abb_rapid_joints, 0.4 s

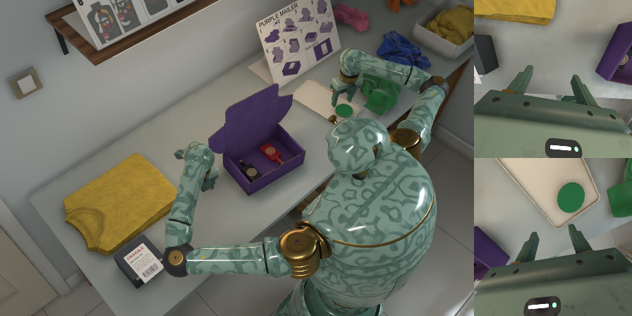R joints 82 82 -68 106 125 -113 83, 437 -459 125, 1 0 -100, -38 -92 -1, 59. L joints 87 49 -62 112 133 -134 98, 493 234 174, 9 -2 -100, -19 -98 0, 75. Torso joints 252. Base. Camera -154 717 1422, 42 -43 -80, -71 -71 0
T_ROB_R: MoveAbsJ [82.1,82.3,-68.3,106.3,125.5,-113.3,83.1], vmax, fine, tool0;
T_ROB_R: g_MoveTo 59.1;
T_ROB_L: MoveAbsJ [87.4,48.8,-62.5,111.6,132.8,-133.9,97.7], vmax, fine, tool0;
T_ROB_L: g_MoveTo 75.3;
Set_torso [252.4];
Set_base [0.0,0.0,0.0];

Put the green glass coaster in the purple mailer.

T_ROB_R: MoveAbsJ [80.2,85.0,-67.7,98.2,125.3,-112.5,74.5], vmax, fine, tool0;
T_ROB_L: MoveAbsJ [87.4,48.7,-62.5,111.6,132.8,-133.9,97.8], vmax, fine, tool0;
Set_base [0.1,0.0,0.0];
